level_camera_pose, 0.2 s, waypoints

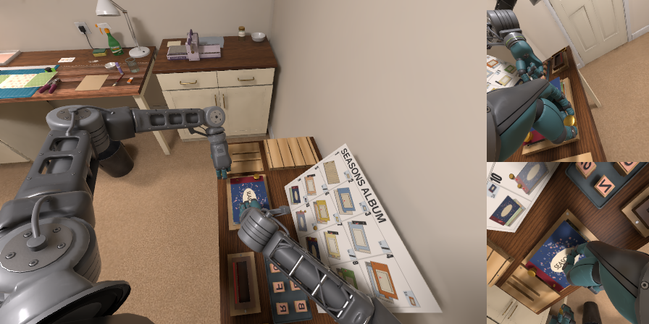R 13 592 281, -22 26 94, 7 96 -25, 0, tips 33 78 94, 29 110 121, 5 40 64, -10 37 58. L -90 629 395, 0 100 0, -31 0 95, 18, tips 15 -30 124, 23 -63 125, 6 -63 125, -10 -42 57. Base. Head 48 55. Camera 686, 0 82 58, 100 0 0
R503648320478526594507596475000t500500500i500500500m500500500r500500500 L477657349500600500469500595018t500500500i500500500m500500500r500500500 B500500500 E500500

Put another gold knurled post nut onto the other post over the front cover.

L480657349500600501453499588003t500493498i500502499m500505499
